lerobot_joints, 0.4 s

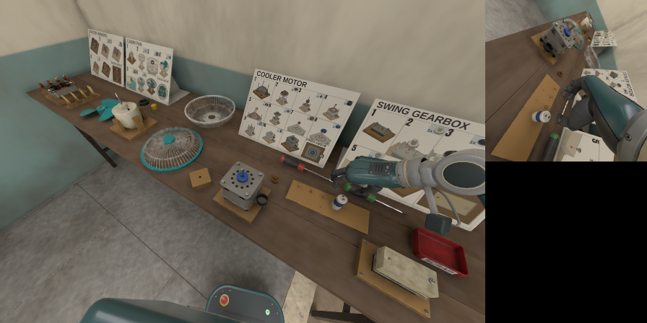R joints 53 84 -53 123 102 -53 -46, 439 -231 142, 26 -4 -97, 27 96 3, 40, tips 15 20 124, 24 75 126, 6 75 125, -10 40 66, -21 39 59. Torso joints 640. Base. Camera 128 11 558, 63 14 -76, 20 -98 0
{"j1.pos": 53.0, "j2.pos": 84.4, "j3.pos": -52.8, "j4.pos": 123.0, "j5.pos": 102.3, "j6.pos": -53.3, "j7.pos": -46.3, "grip.pos": 42, "thumb_x.pos": 15.1, "thumb_y.pos": 19.6, "thumb_z.pos": 124.1, "index_x.pos": 23.7, "index_y.pos": 75.0, "index_z.pos": 125.7, "middle_x.pos": 5.9, "middle_y.pos": 75.2, "middle_z.pos": 125.0, "ring_x.pos": -10.2, "ring_y.pos": 40.0, "ring_z.pos": 65.9, "little_x.pos": -21.5, "little_y.pos": 38.8, "little_z.pos": 59.2, "t1.pos": 640.4, "forward.pos": 0.0, "left.pos": 0.0, "turn_left.pos": 0.0}

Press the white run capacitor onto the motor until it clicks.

{"j1.pos": 50.0, "j2.pos": 86.8, "j3.pos": -54.3, "j4.pos": 120.8, "j5.pos": 105.3, "j6.pos": -51.1, "j7.pos": -54.4, "grip.pos": 46, "thumb_x.pos": 14.9, "thumb_y.pos": 16.5, "thumb_z.pos": 124.4, "index_x.pos": 23.7, "index_y.pos": 75.8, "index_z.pos": 125.1, "middle_x.pos": 6.5, "middle_y.pos": 76.7, "middle_z.pos": 125.0, "ring_x.pos": -10.2, "ring_y.pos": 40.2, "ring_z.pos": 66.7, "little_x.pos": -21.3, "little_y.pos": 39.4, "little_z.pos": 60.0, "t1.pos": 640.4, "forward.pos": 0.0, "left.pos": 0.0, "turn_left.pos": 0.0}
